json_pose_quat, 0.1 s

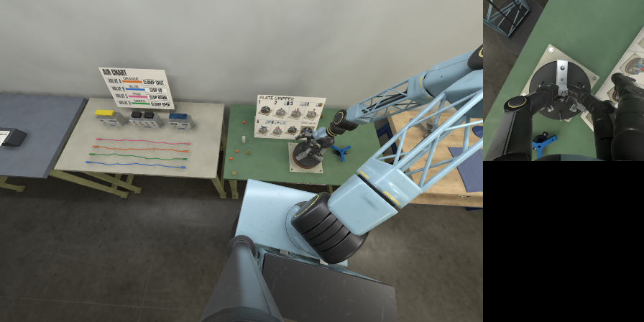R 532 -82 162, -10 23 -97, 78 63 7, 11, tips 0 -19 175, 30 95 176, 0 15 178, -30 95 176. Camera -4 216 1072, 37 9 -92, 23 -97 0
{"arm": {"position": [0.532, -0.082, 0.162], "rotation": [0.094, -0.423, -0.897, -0.081], "gripper": 0.011, "thumb": [0.000, -0.019, 0.175], "index": [0.030, 0.095, 0.176], "middle": [0.000, 0.015, 0.178], "ring": [-0.030, 0.095, 0.176]}}

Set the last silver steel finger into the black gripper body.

{"arm": {"position": [0.532, -0.082, 0.160], "gripper": 0.000, "thumb": [0.000, 0.002, 0.165], "middle": [0.000, -0.018, 0.160], "ring": [-0.030, 0.094, 0.177]}}
